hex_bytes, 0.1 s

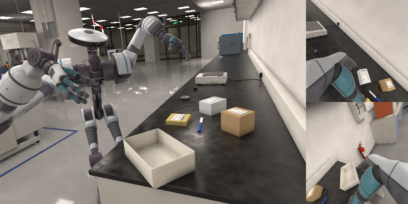R -275 147 784, 82 55 16, 4 22 -98, 119, tips 21 -14 152, 30 130 154, 6 130 155. L 158 69 1270, 11 61 -78, -82 -39 -42, 119, tips 21 13 152, 30 -130 154, 6 -130 154. Camera 1260, -3 28 96, 100 9 0

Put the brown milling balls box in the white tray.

89987290387B8077EC0008008008008008008008008008008007FF7FF800800800000800800800800800800800800800
